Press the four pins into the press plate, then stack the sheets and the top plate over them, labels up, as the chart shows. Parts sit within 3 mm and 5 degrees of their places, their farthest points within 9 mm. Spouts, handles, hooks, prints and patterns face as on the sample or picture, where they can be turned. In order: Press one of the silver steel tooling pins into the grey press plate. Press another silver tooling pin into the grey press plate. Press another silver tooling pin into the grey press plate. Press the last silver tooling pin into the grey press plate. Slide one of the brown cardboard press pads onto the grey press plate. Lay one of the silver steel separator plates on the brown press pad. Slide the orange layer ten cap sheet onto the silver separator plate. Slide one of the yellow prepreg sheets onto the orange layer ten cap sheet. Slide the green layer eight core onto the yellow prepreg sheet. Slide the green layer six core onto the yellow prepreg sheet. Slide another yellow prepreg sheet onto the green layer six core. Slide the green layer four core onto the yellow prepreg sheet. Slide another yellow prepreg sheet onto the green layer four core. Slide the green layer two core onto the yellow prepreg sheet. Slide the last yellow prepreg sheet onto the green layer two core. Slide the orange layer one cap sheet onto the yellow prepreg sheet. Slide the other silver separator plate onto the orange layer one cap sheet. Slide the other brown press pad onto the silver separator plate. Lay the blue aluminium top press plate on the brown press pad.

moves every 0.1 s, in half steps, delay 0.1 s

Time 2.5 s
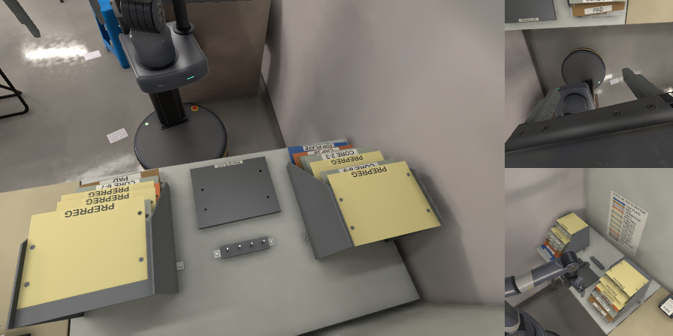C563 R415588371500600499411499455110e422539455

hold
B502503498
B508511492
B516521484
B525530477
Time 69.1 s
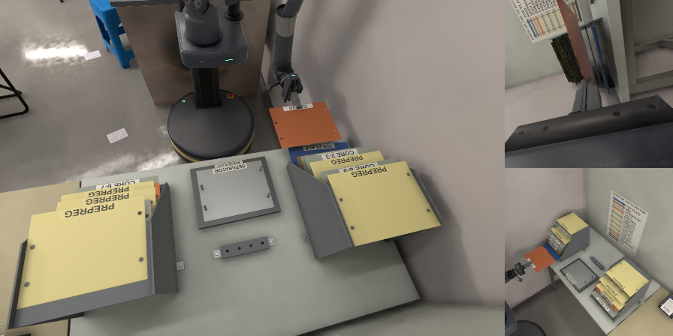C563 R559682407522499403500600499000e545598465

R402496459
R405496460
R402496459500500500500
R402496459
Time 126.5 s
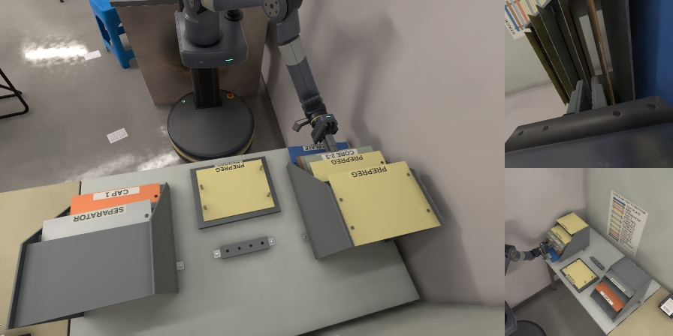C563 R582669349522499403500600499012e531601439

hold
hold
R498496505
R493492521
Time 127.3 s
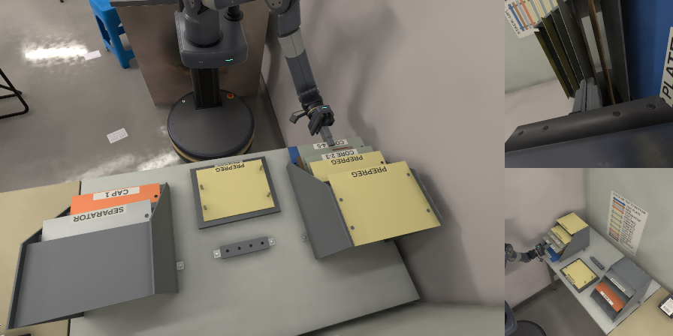C563 R580668360522499403500600499000e532597442

R473496604
R472498603
R469496602
R457496594
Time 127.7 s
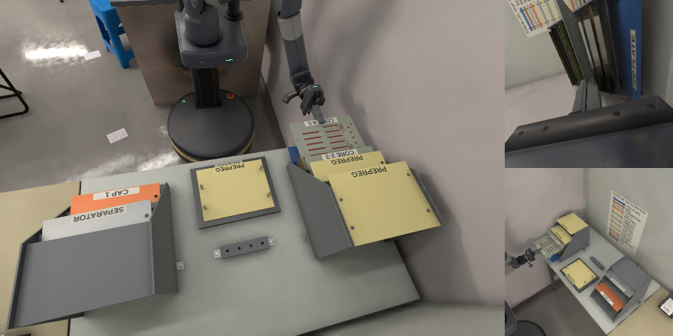C563 R574668382523499403500600499000e535590453

R442496577
R421498530
R404498487
R397498463
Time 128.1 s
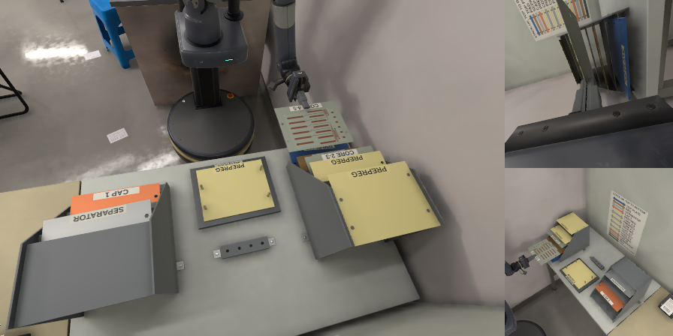C563 R560667394523499403500600499000e536585459

R399498462
R397498463
R397498463
R399500462
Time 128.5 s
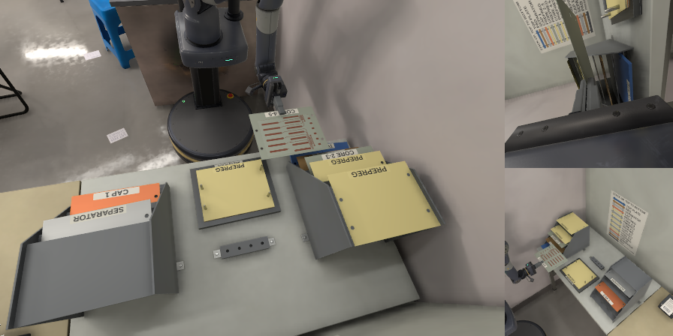C563 R538667386523499403500600499000e526584446

R400502460
R405506451
R412512443
R420520432
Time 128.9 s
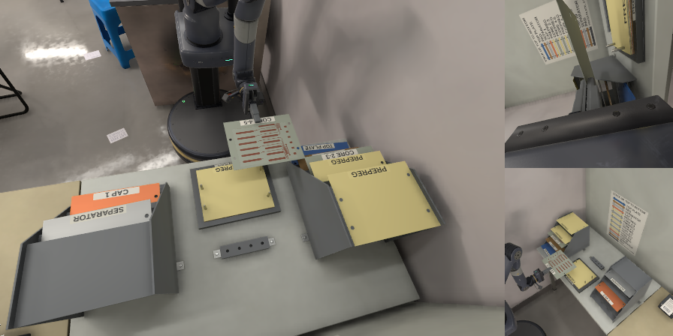C563 R517668376523499403500600499000e511585430

R434528423
R445534415
R455536417
R463534425
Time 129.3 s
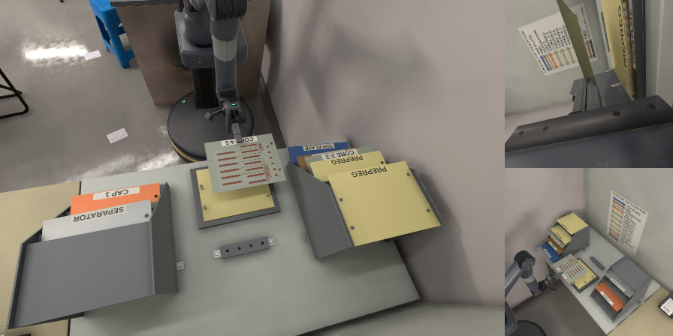C563 R503675358523498403500600498000e492591416

R471530436
R480522454
R487512473
hold
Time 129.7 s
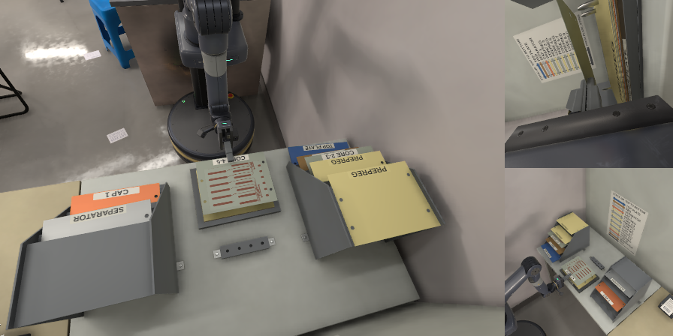C563 R498681346523499403500600498000e484598411

R497498499
hold
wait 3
R501498502
R504498503
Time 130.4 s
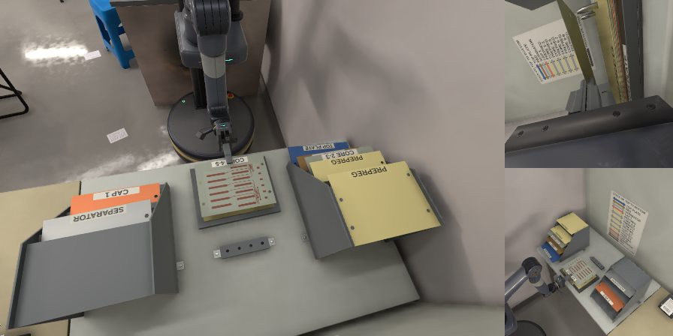C563 R497682345522499403500600499000e483599410

hold
hold
hold
R496500502500498500500
R496504502
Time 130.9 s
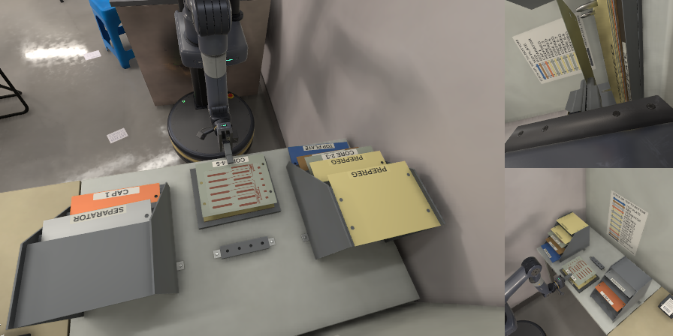C563 R498682345523499403500600499000e483599410

R496514502
R499522503500500500500
R499522503504500500500
R499518503507500501500
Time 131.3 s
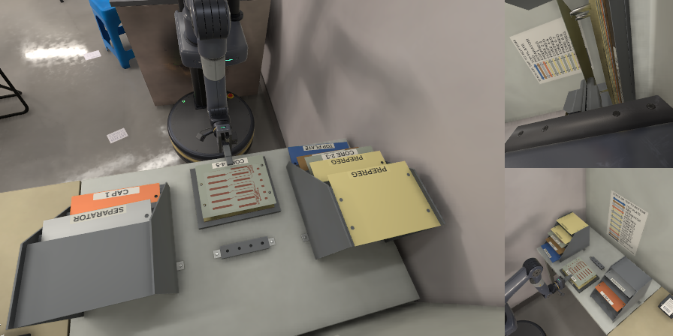C563 R497685345523499403500600499000e483602409

R498516501508500503500
R498514501508500503500
R498508501505500502500
hold
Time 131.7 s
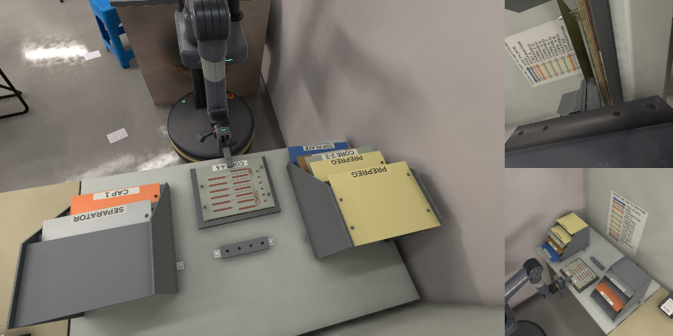C563 R497689345523506403498600505000e483602409

hold
hold
R499498503500500500510
R499498503500500500507
hold
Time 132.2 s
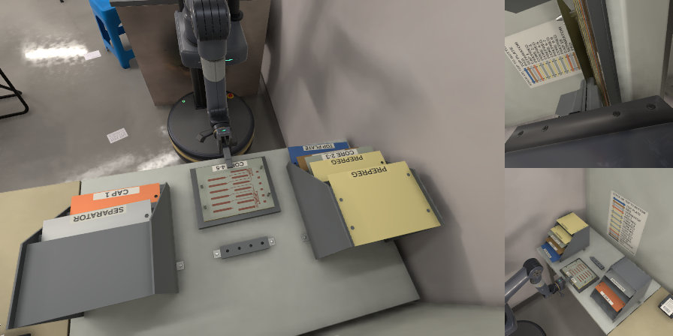C563 R497690345523507403498600507003e483602409

hold
R496498511
R492498529
R494492543499500498508
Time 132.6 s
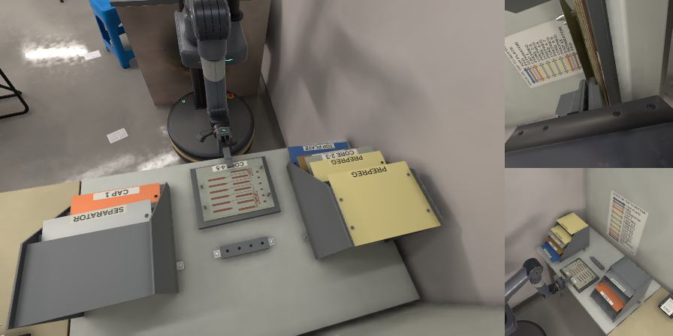C563 R497690346523507403498600507004e483602409

R501482548
R522464532498500501500
R550446498496500500500
R569436473
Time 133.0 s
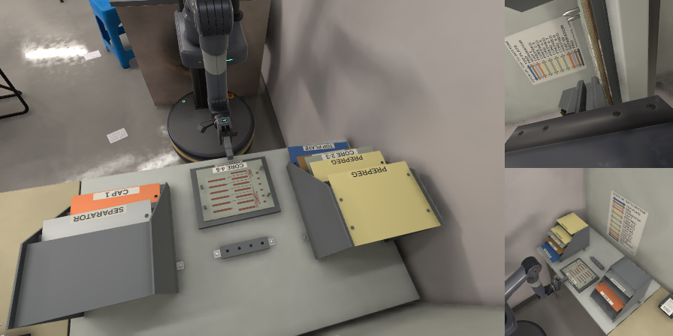C563 R499686354523506403498600506012e485598411

R577432467497502499500
R577432467496502500500
R577432467495502498500
R575434468
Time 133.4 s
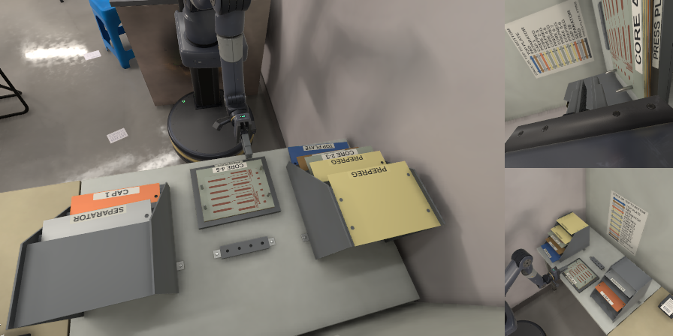C563 R515672347522503403498600503012e496587420

R576434469497500499500
R582440476496500500500
R589454486
R595468498499500498500
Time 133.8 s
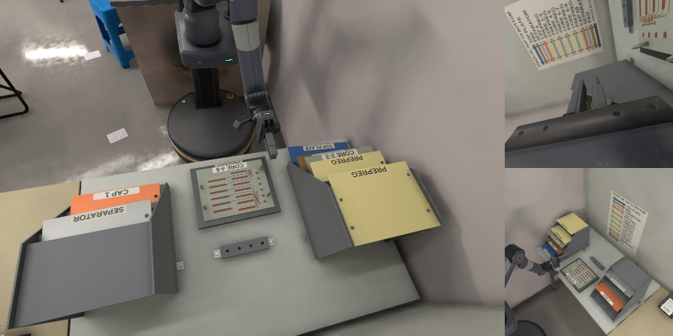C563 R532658340522500402499600500012e503581428

R599482512
R602494522
R599500525
R601498524
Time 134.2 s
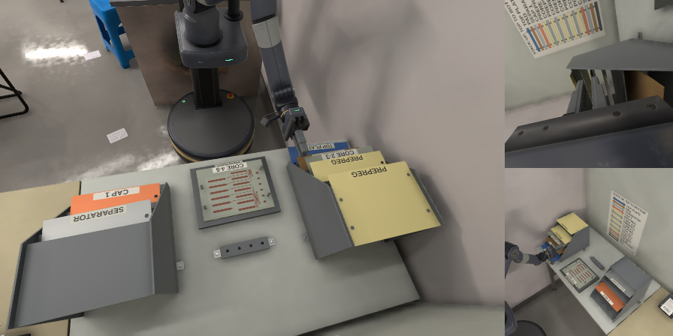C563 R555654341522500402500600500012e514583434

R599498521
R593496513
R571498499
R541498493
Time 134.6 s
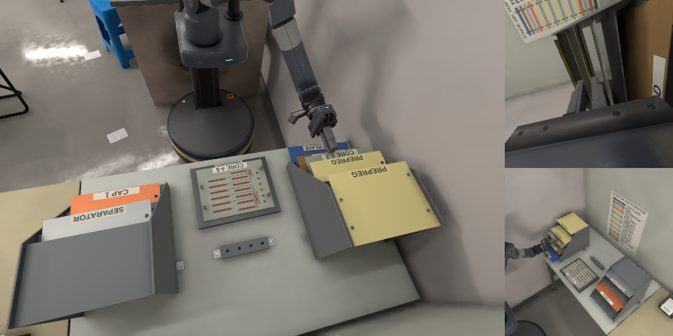C563 R577654345521500402500600500012e525589439

R518498496
hold
hold
hold
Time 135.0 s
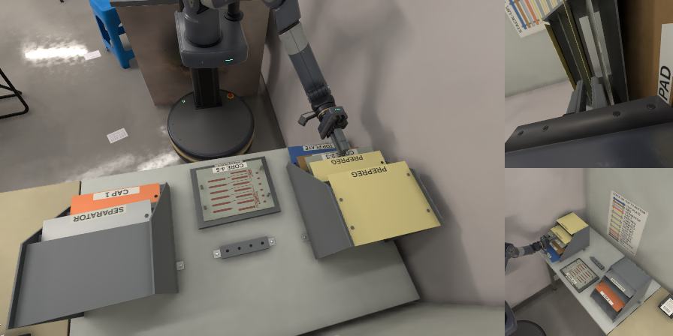C563 R583654344521500402500600500012e527592440

hold
R496496500
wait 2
R496498502
hold
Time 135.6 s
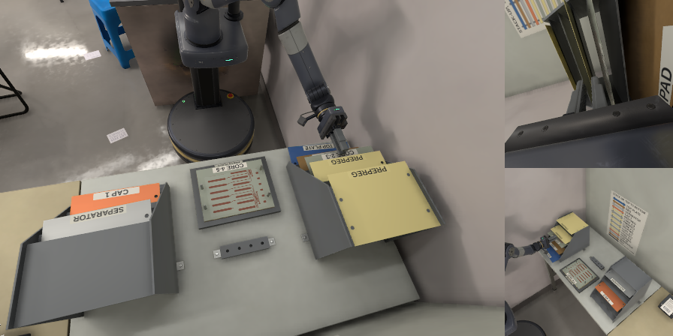C563 R582654343522500402500600500012e527592439

hold
R502496486
R505498469498500501500
R505500464
R505498469
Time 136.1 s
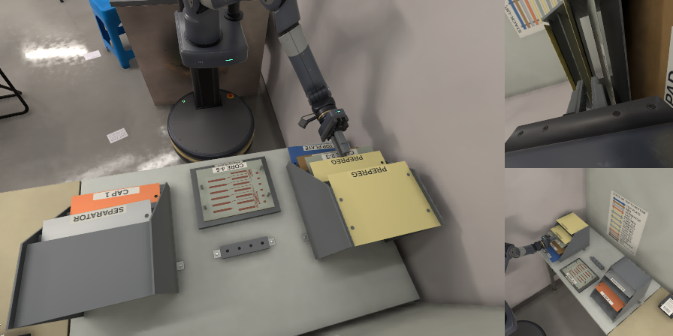C563 R583653340521500402499600499012e526594438

R502496481
hold
hold
R497498504500500500488
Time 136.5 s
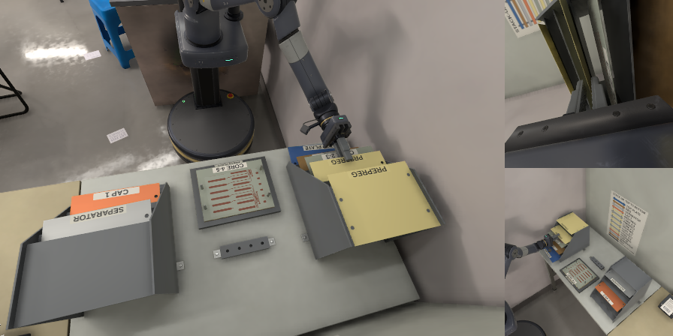C563 R584654335521499402499600499012e526597436

hold
hold
R498496501
R497496504
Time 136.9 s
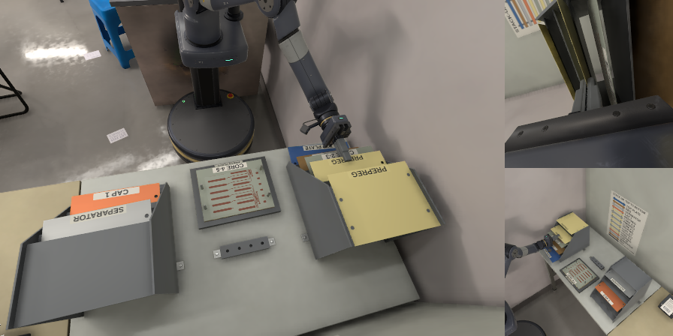C563 R584654335521500402499600499000e526597436

R494494521499500498500
R488490544497500499500
R481490570
R477494589
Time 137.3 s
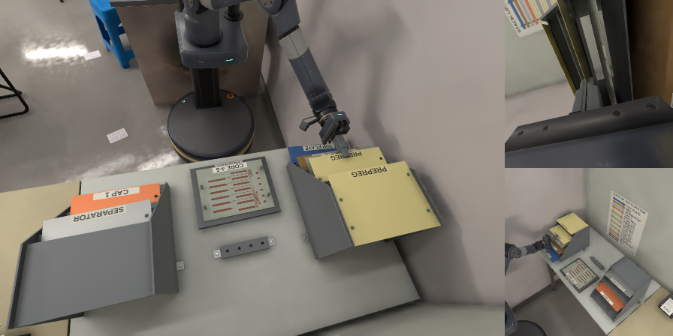C563 R583653340522499402499600499000e526594438

R475494604
R474496606499500498500
R473496604
R470496603
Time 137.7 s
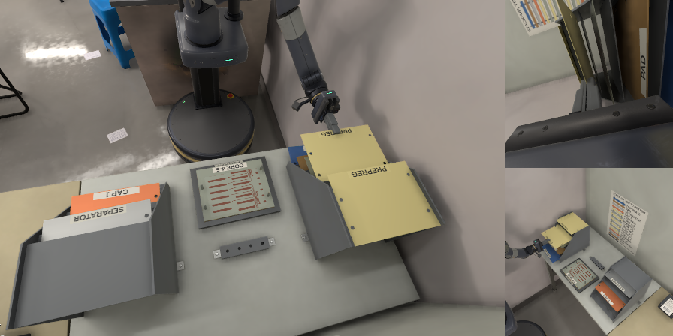C563 R578652361522499402500600499000e527584447

R459496594
R443496575
R423498529
R404498487
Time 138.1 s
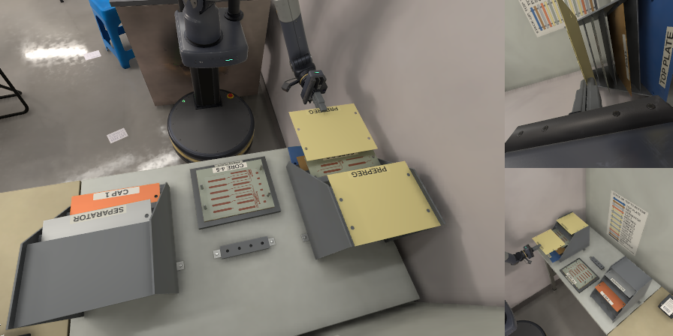C563 R570652381522499402500600498000e527576457

R396498464500500500500
R397498461
R399498462
R399500462
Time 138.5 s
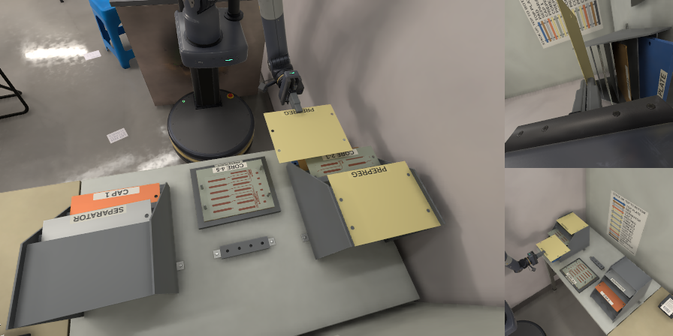C563 R548652376523499403500600499000e518572449

R397500461
R399502462
R404514458
R407530454498500501500
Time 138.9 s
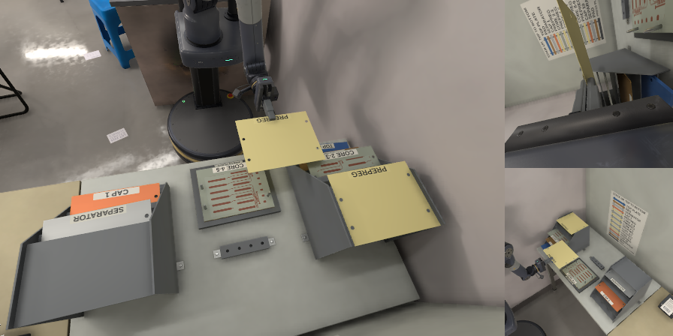C563 R527652368523499403500600499000e505571438

R421546452
R431560449
R440570449
R448576452
